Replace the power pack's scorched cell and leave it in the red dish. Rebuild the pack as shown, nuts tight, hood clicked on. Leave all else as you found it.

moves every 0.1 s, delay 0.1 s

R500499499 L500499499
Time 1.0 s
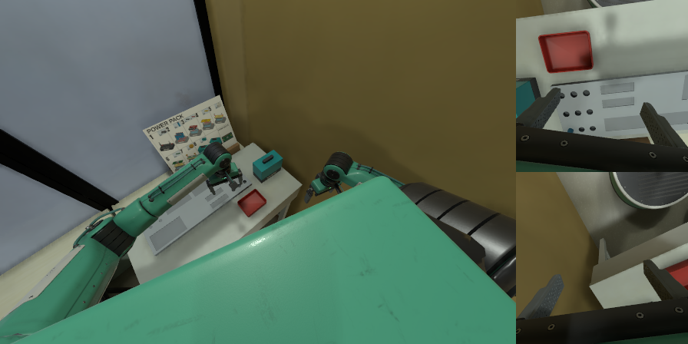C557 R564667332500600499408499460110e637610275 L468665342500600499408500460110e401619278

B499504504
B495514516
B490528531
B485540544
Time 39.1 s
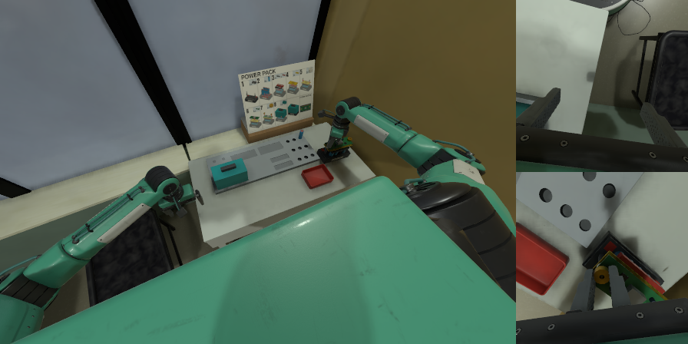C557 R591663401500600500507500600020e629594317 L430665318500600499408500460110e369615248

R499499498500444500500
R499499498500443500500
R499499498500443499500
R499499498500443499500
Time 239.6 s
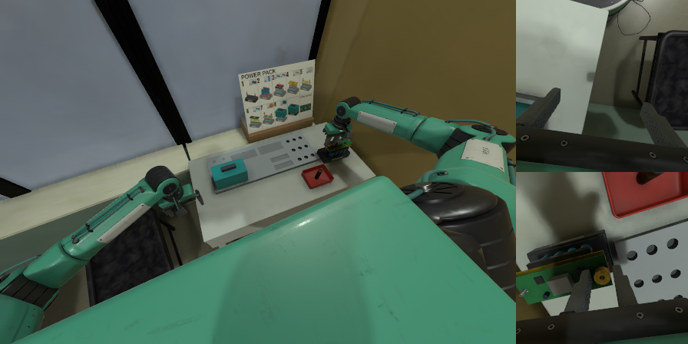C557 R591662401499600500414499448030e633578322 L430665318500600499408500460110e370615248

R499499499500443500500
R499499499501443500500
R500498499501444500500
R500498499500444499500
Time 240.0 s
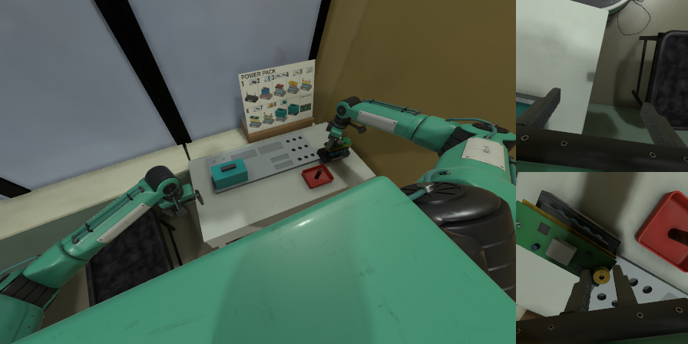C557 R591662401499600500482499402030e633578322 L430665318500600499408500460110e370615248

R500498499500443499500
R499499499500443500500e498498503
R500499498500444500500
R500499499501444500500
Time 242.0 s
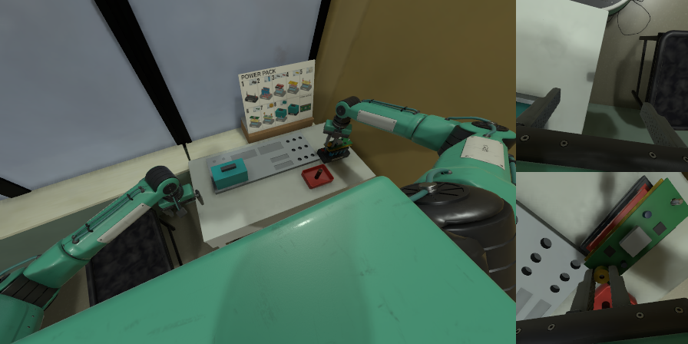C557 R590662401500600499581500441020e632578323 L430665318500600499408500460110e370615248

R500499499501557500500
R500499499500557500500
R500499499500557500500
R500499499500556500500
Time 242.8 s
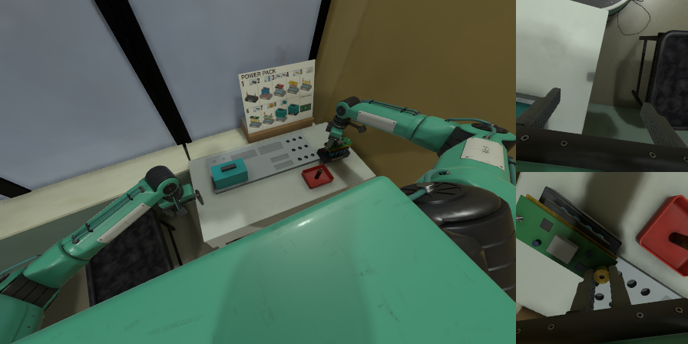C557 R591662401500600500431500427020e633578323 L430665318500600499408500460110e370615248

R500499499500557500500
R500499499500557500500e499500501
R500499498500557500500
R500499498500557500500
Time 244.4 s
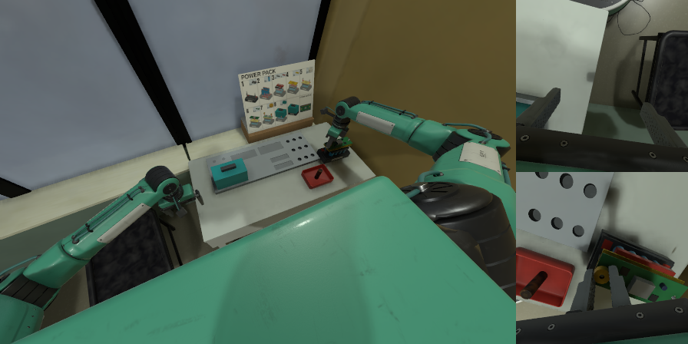C557 R591663401500600499569501573020e632582322 L430665318500600499408500460110e369615248

hold
hold
R499499499500500500510
hold
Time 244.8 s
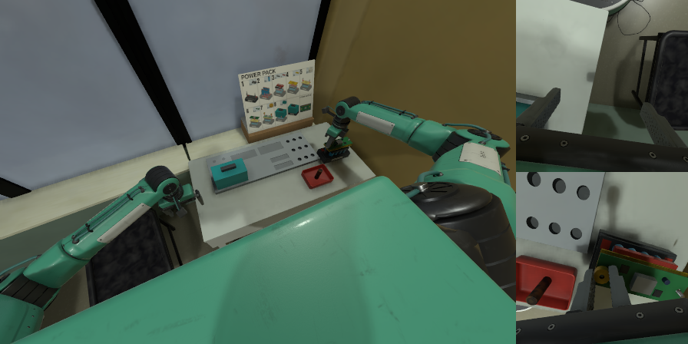C557 R590663401500600499570501571030e632582322 L430665318500600499408500460110e369615248

hold
hold
R500498499501496500500
R500498499501477500500
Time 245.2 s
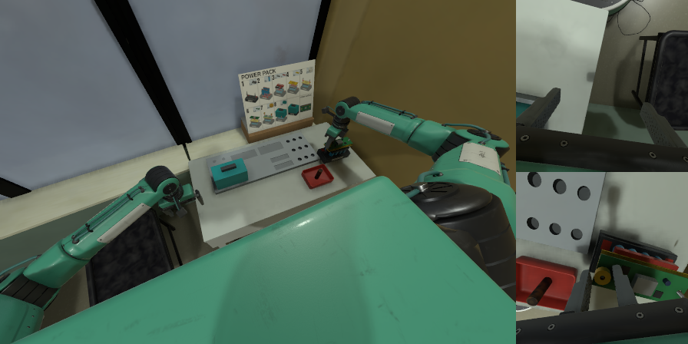C557 R590663401500600499565500576030e632582322 L430665318500600499408500460110e370615248

R500498499500455500500
R500498499500445500500
R499499499500444500500
R499499498500444499500
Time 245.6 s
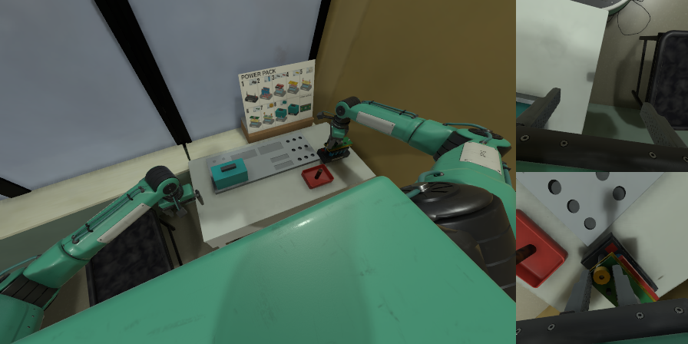C557 R590663401500600500491500600030e632581322 L430665318500600499408500460110e370615248

R500499498500443499500e499496503
R500498499500443500500
R500498499500444500500
R499499498500444500500
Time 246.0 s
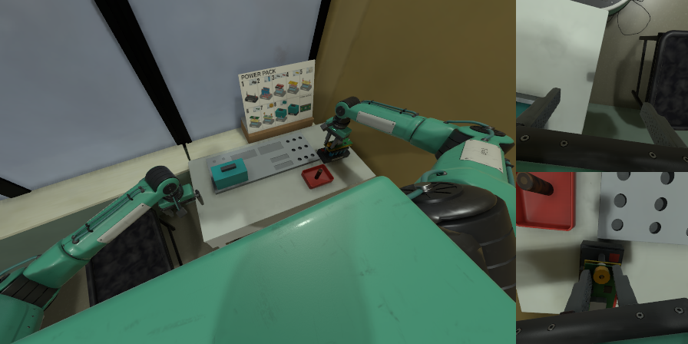C557 R591663401500600500426500567030e632580322 L430665318500600499408500460110e370615248

R499499499500444500500
R500499499500443500500
R500499499500443500500
R500498499500444500500
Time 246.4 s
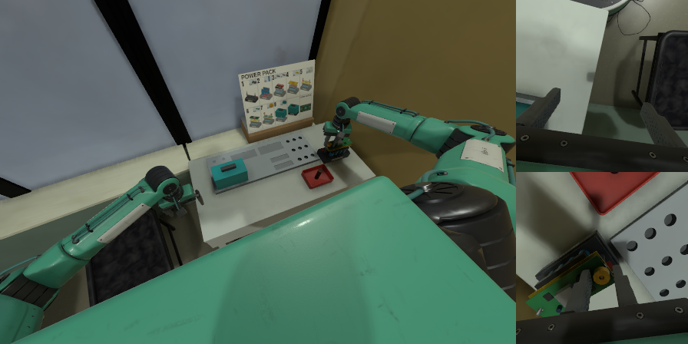C557 R591663401500600500401500489030e633579322 L430665318500600499408500460110e370615248

R500498499500444499500
R500498499501443499500
R499498498500443500500e499497503
R499498498500444500500
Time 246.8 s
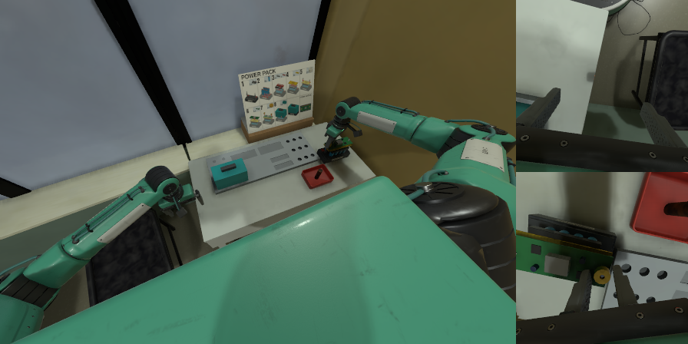C557 R591662401500600500451499413030e633578323 L430665318500600499408500460110e370615248

R500498499500444500500
R500499499500444500500
R500499499500443500500
R499499499501443500500
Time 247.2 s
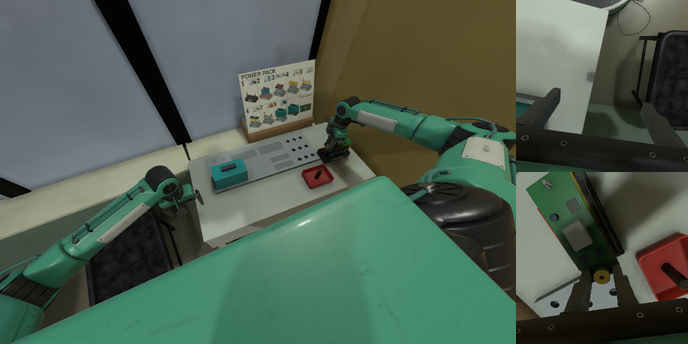C557 R591662401499600499533499406030e633577323 L430665318500600499408500460110e370615248

R499498499501444500500
R500498498500444500500
R500499499500443499500
R499499499500443500500e498498503
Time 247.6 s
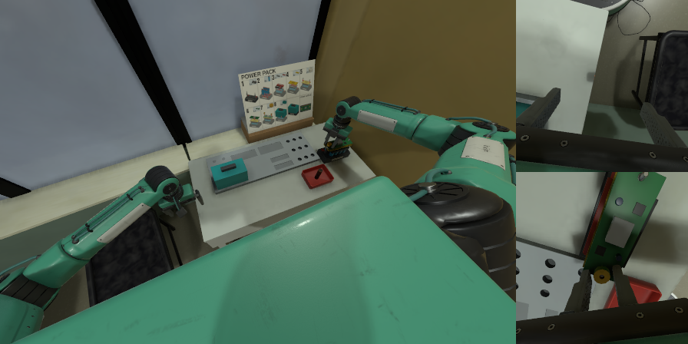C557 R591662401500600499588500452030e632577323 L430665318500600499408500460110e369615248

R499499499500448500500
R500498499501468500500
R500498498501488500500
R500498499500498500500
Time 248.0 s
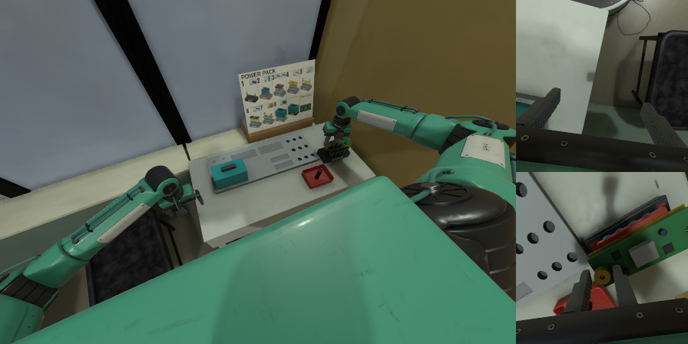C557 R591662401500600499600500501030e633576323 L430665318500600499408500460110e370615248

hold
hold
R499498499500500500471
hold
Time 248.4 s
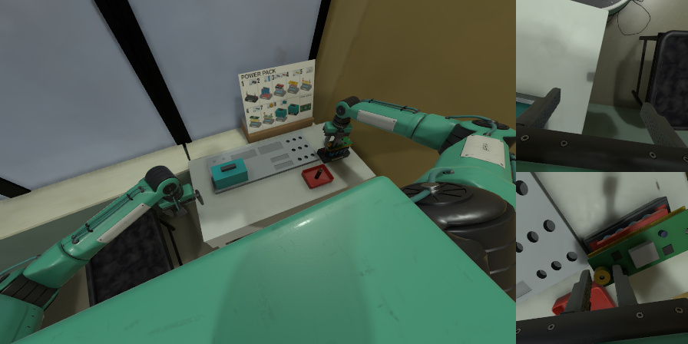C557 R591662401500600499600500501024e632576324 L430665318500600499408500460110e370615248

hold
hold
R499499499501504500500
R499499498501524500500
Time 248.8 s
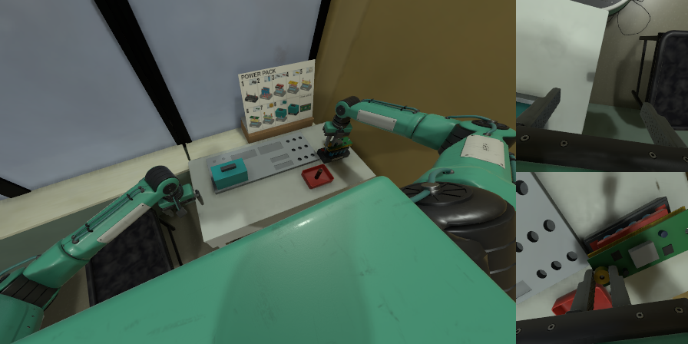C557 R591662401500600499600500499020e632576324 L430665318500600499408500460110e369615248

R499499498500545500500
R499499498500554500500
R499499499500556500500
R499499499500556500500
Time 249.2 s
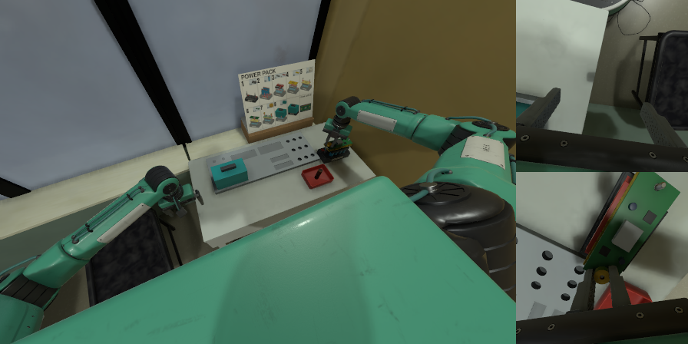C557 R591662401500600499566500424020e632577323 L430665318500600499408500460110e369615248

R499499499500556500500
R498499499500557500500e499500501
R498499499501557500500
R498499499501556500500
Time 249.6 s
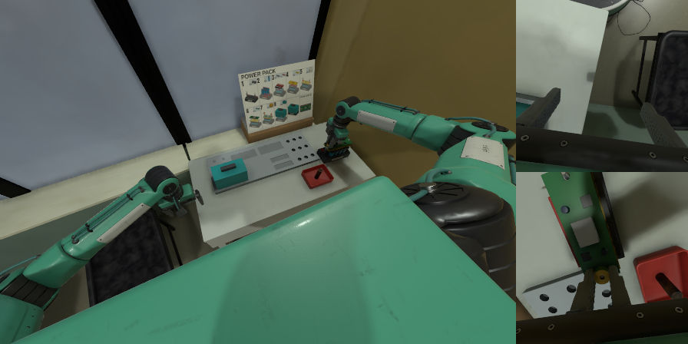C557 R590662401500600500497500400020e632577323 L430665318500600499408500460110e369615248

R499499499501556501500
R499499499501556501500
R499499499500556500500
R499499499500556500500
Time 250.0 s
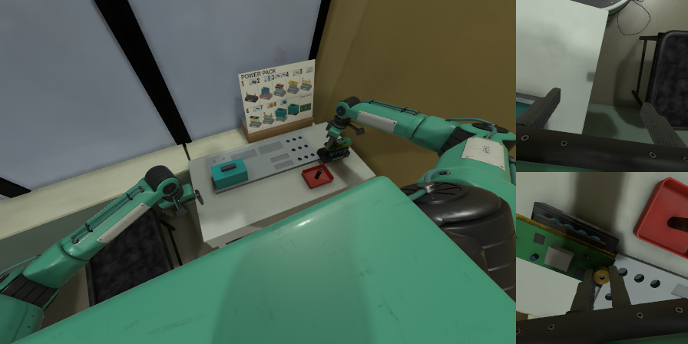C557 R591662401500600500418500443020e632578323 L430664318500600499408500460110e369615248

R499499499501557500500
R499499500501557500500
R499499500501556500500e498501502
R499499500501556500500
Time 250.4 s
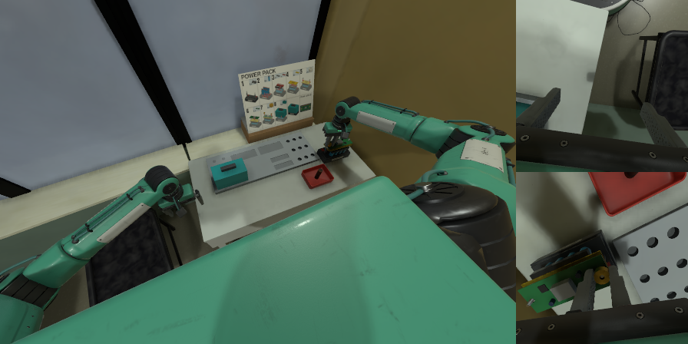C557 R590662401500600500401500514020e632579323 L430664318500600499408500460110e369615248

R499499499501557500500
R499499499501557500500
R499499499501556500500
R499499499501556500500
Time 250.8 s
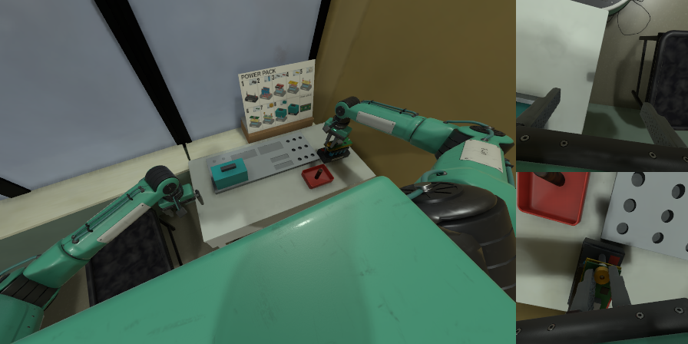C557 R590663401501600500444501583020e632580322 L430665318500600499408500460110e369615248

R499499499500556500500
R499499499501556500500
R499499499501557500500e499501500
R499499499501557500500
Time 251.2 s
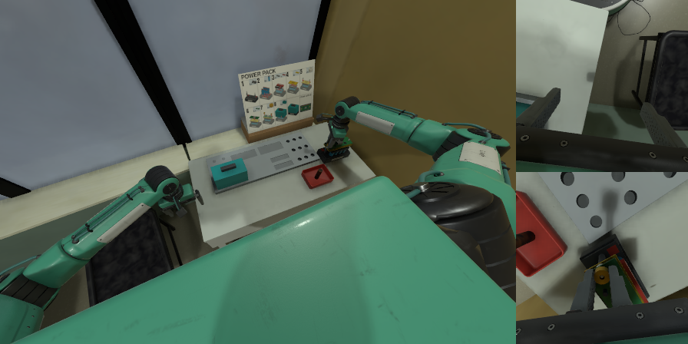C557 R590663401501600499536501593020e632582322 L430665318500600499408500460110e369615248

R499499499501552500500
R499499499501532500500
R499499499501512500500
hold
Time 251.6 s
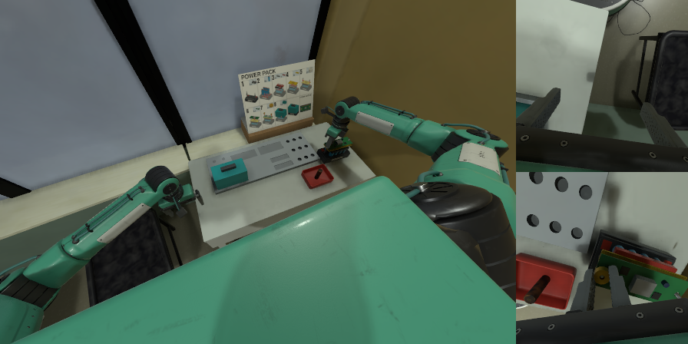C557 R590663401501600499569501572020e632582322 L430665318500600499408500460110e369615248

hold
R499499499501500500510
hold
R500499499500499500500
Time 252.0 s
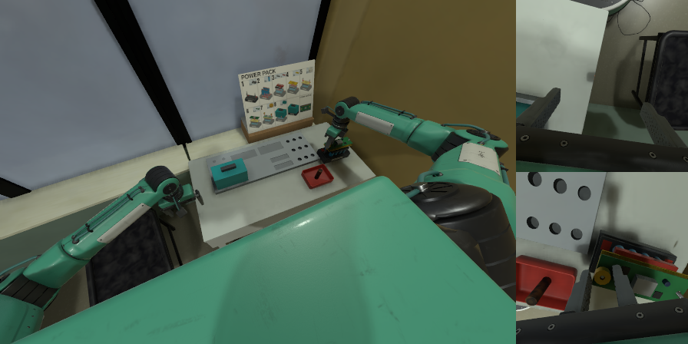C557 R590663401500600499569500572030e632582322 L430665318500600499408500460110e370615248

hold
R500498499500496500500
R500498499501476500500
R500498499501455500500
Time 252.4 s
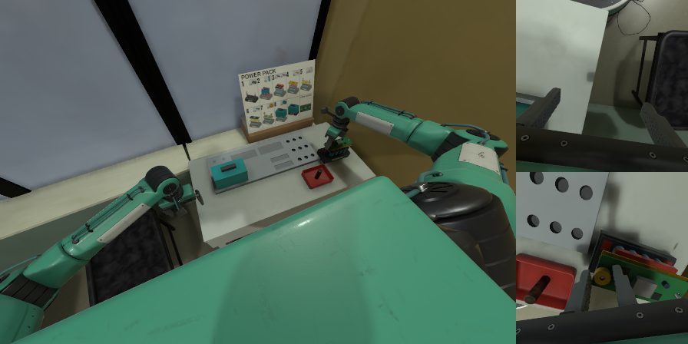C557 R590663401500600499549500587030e632582322 L430665318500600499408500460110e370615248

R500498499500445500500
R499498499500443500500
R499499498500443500500
R500499498500443500500e499497503
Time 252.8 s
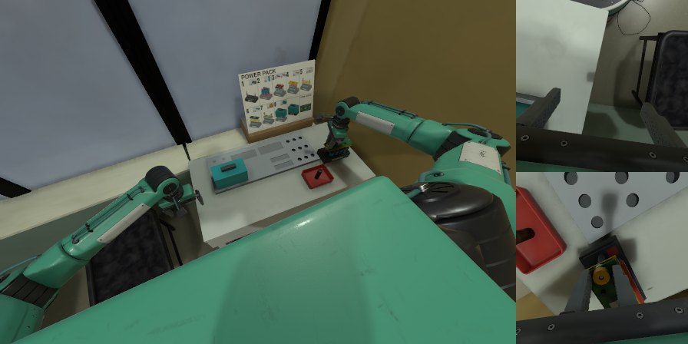C557 R590663401500600500478500597030e632581322 L430665318500600499408500460110e370615248

R500499498500443499500
R500498499500442500500
R499498499500442500500
R499499499500443500500
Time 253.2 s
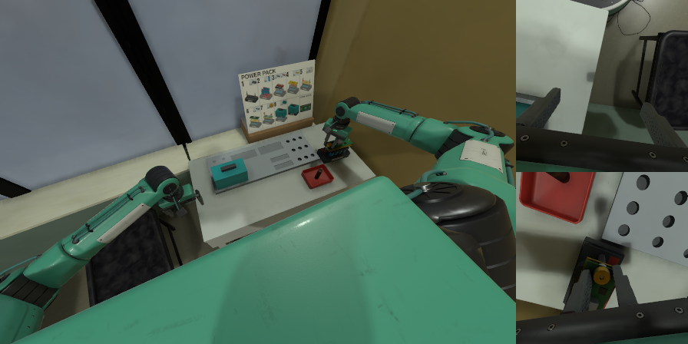C557 R590663401500600500412500547030e632580322 L430665318500600499408500460110e370615248

R499499499500443500500
R500499499500443500500
R500498498500443499500e499497503
R500498498500443499500
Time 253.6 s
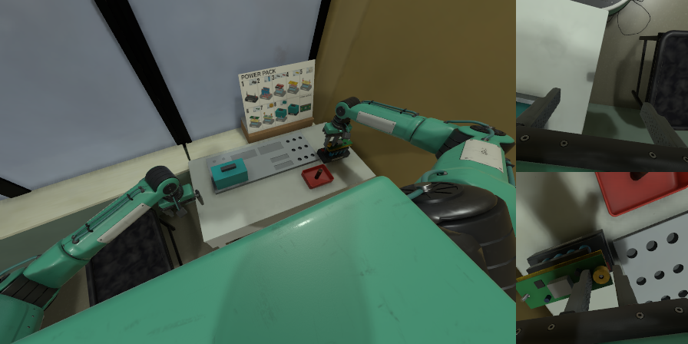C557 R590663401500600500411500454030e632579322 L430665318500600499408500460110e369615248

R500498499500443500500
R500499499500443500500
R500499499500443500500
R499498499500442500500
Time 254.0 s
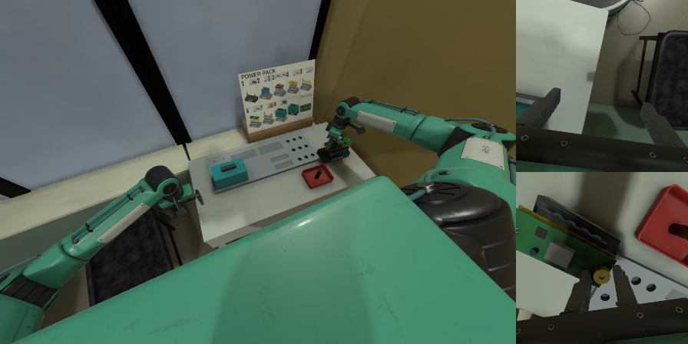C557 R591663401500600500466499406030e632578323 L430665318500600499408500460110e369615248

R499498499501442500500
R499499499501443500500
R500499498500443500500
R500498499500447500500e498498503
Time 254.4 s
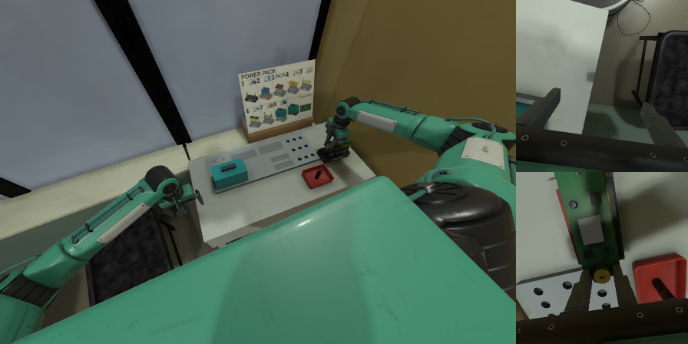C557 R590663401499600499549500413030e632578323 L430665318500600499408500460110e370615248

R500498499500467500500
R500498499501488500500
hold
R499499499500500500500
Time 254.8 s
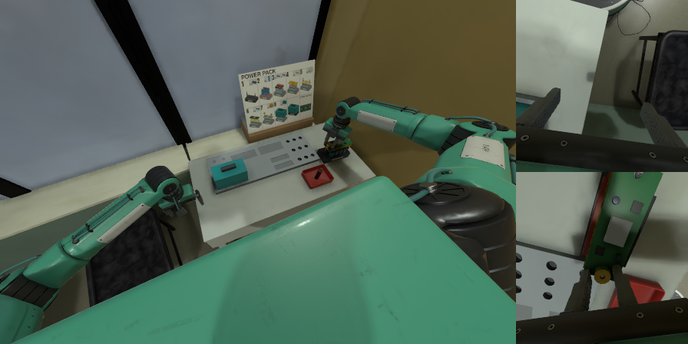C557 R591663401499600500573500431030e633577323 L430665318500600499408500460110e370615248

R499499499
hold
R500498499500500500471
hold
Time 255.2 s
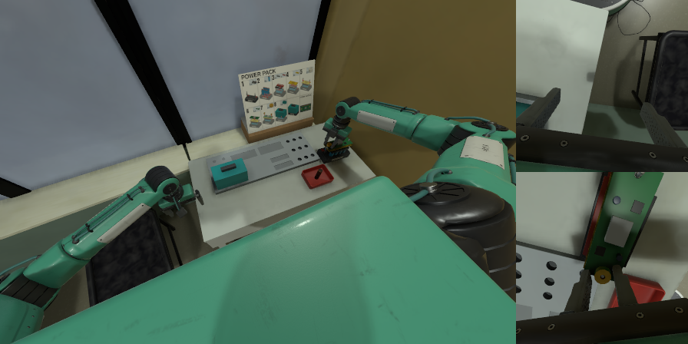C557 R590663401499600499573500431021e632577323 L430665318500600499408500460110e370615248

hold
hold
R499498499501504500500
R499499499501524500500
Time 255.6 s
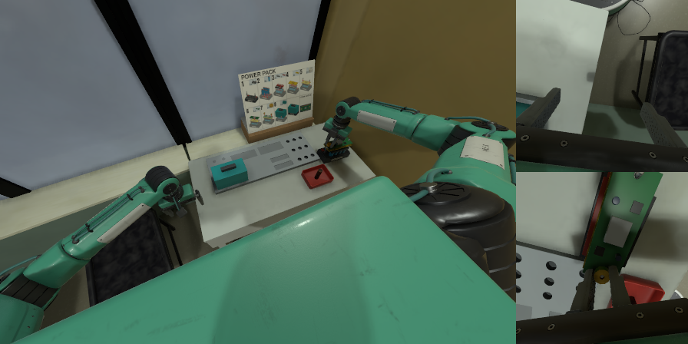C557 R590663401499600499571500430020e632577323 L430665318500600499408500460110e369615248

R499499499500546500500
R500500499500556500500
R500500499500558500500
R500500499500558500500
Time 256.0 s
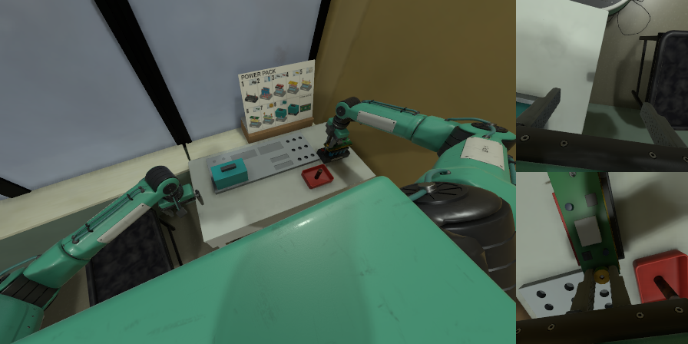C557 R591663401499600500503500400020e633578323 L430665318500600499408500460110e370615248

R500500499500558500500e499501501
R500500499500558500500
R500500499500558500500
R500500499500558500500
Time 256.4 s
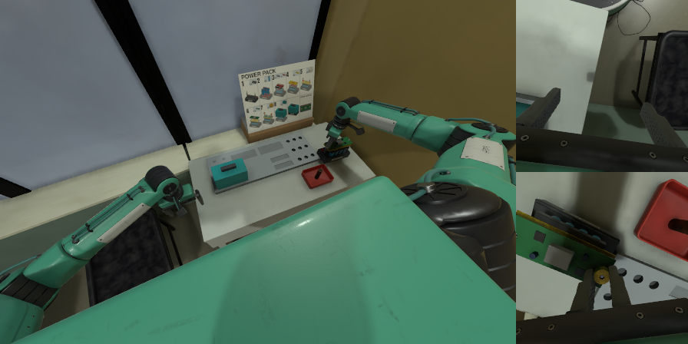C557 R591663401500600500419500442020e633578323 L430665318500600499408500460110e370615248

R500500499500558500500
R500500499500558500500
R500500499500558500500
R500500499500558500500
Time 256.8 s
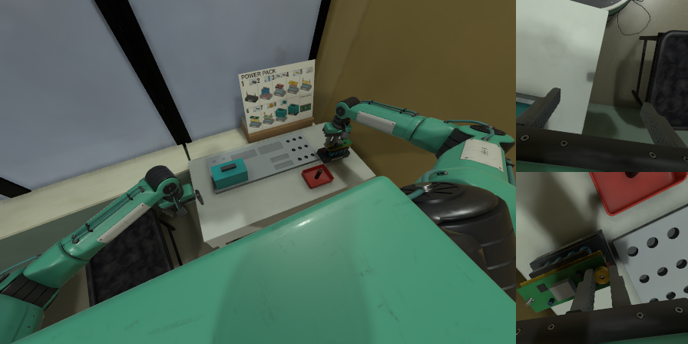C557 R591663401500600500401500513020e632580322 L430665318500600499408500460110e370615248

R500500499501558500500e498501502
R501500499501558500500
R501500499500558500500
R501500499500558500500
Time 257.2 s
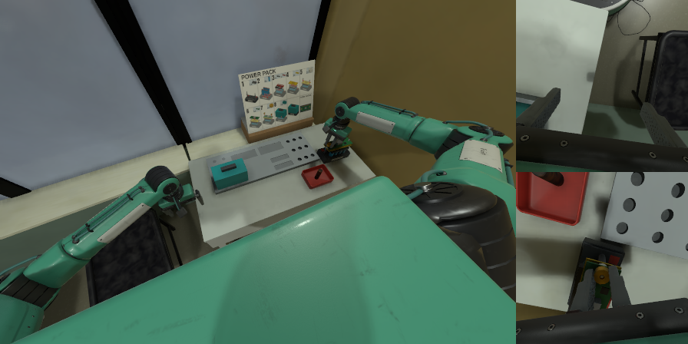C557 R591663401501600499446501584020e632580322 L430665318500600499408500460110e370615248

R501500499501555500500
R500500499501535500500
R500500499500514500500
hold
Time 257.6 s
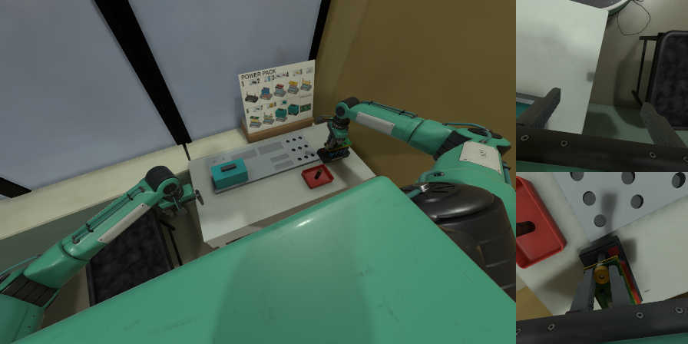C557 R591663401501600499493501600020e632581322 L430665318500600499408500460110e370615248

hold
R500500499500515500500
R500500498500526500500
R500500499500520500500
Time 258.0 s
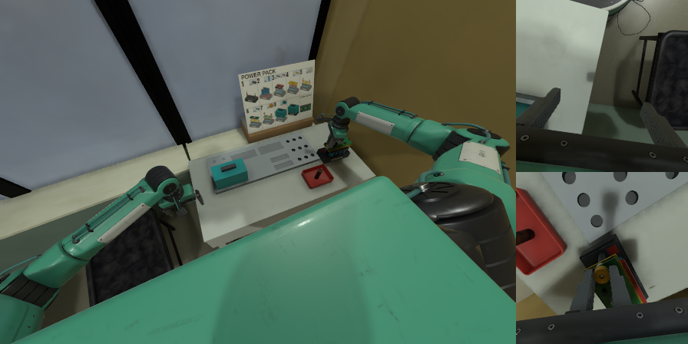C557 R591663401500600499512501599021e632582322 L430665318500600499408500460110e370615248

hold
hold
R500500499501501500510
hold
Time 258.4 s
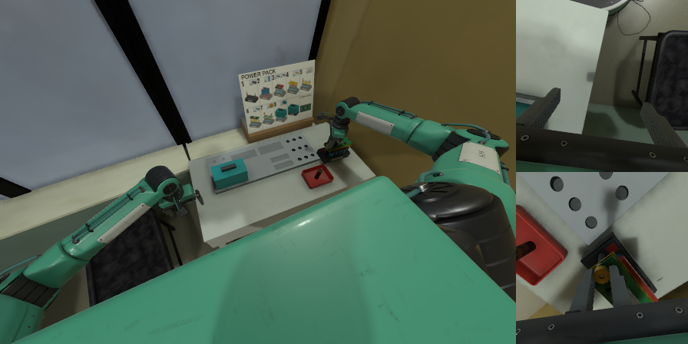C557 R591663401500600499519501598031e632582322 L430665318500600499408500460110e370615248

hold
hold
R499496498
R499486498
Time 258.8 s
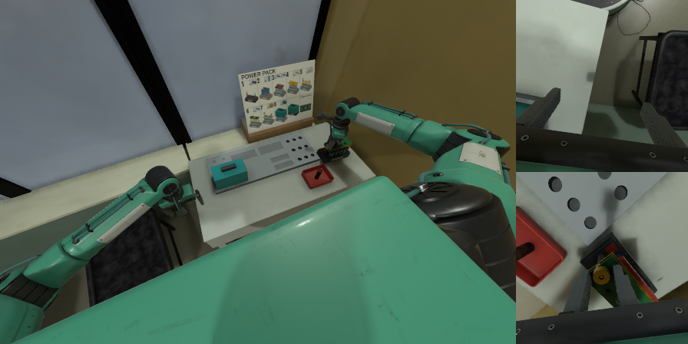C557 R591663401500600499519500598031e632582321 L430665318500600499408500460110e370615248

R496474498500499499500
R482464496500495500500
R465460493500490500500
R450466491500485500500e488501515
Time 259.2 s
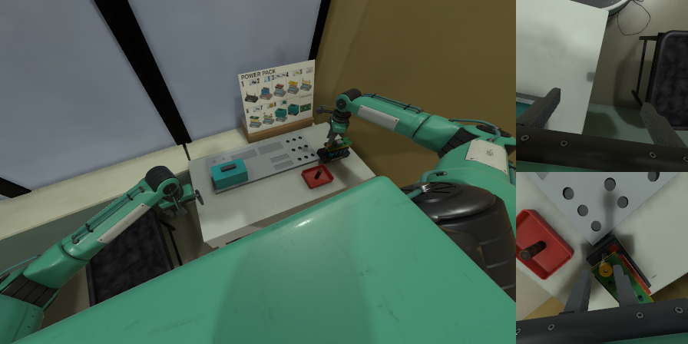C557 R583650400501600500512500599031e633578322 L430665318500600499408500460110e369615248

R441475490500483500500e481510519
R436484489500482500500e474518522
R435489488499481500500e469521524
R435493489499481500500e465521525
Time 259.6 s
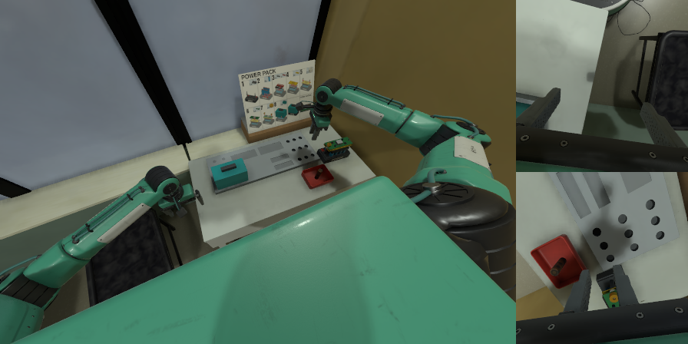C557 R553641395501600499481501598031e623584331 L430665318500600499408500460110e370615248

R435496489500481500500e462520525
R434499488500481500500
R434500488500481500500
R434503488500481501500
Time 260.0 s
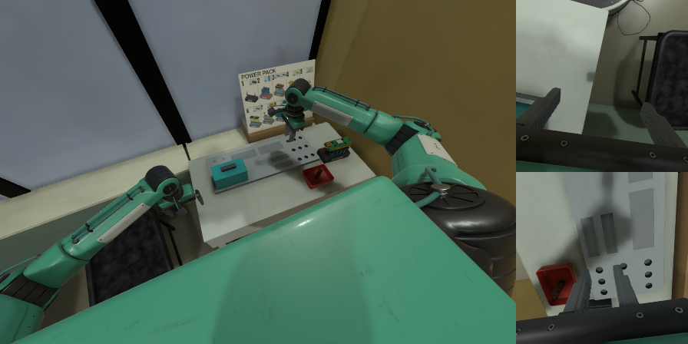C557 R528641392501600499457501590031e606592341 L430664318500600499408500460110e370615248

R434505488500481501500
R435507489500481500500e448512518
R435509489500481500500e446509516
R436511489500481501500e446508513
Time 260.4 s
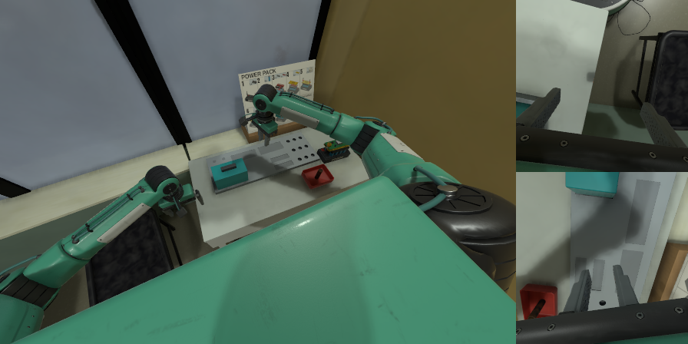C557 R497645387501600499431501572031e584598349 L430665318500600499408500460110e370615248

R436513488500481501500
R437516488501482500500
R438519489501482500500
R440524490500483501500
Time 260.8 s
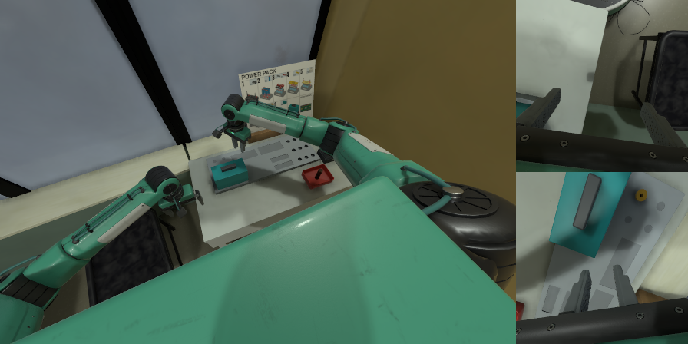C557 R473652383501600499415501553031e560601352 L430665318500600499408500460110e370615248

R442529490500483501500
R450535491501485501500e448505492
R458539492501488501500e454506489
R475536495500492501500e468508489
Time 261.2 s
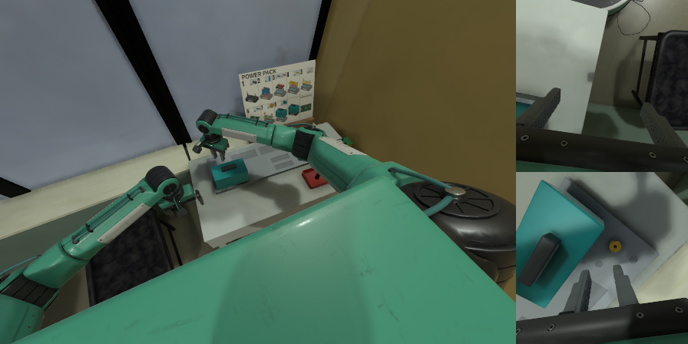C557 R449669379501600499405501531031e538604348 L430665318500600499408500460110e370615248

R489530497
R498516500501499501500
R501505499
R502499500
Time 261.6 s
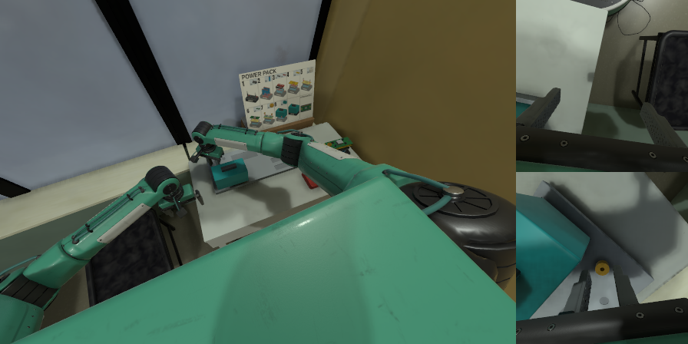C557 R447675379500600500404500529031e534606346 L430665318500600499408500460110e370615248

hold
hold
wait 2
R502500500
hold
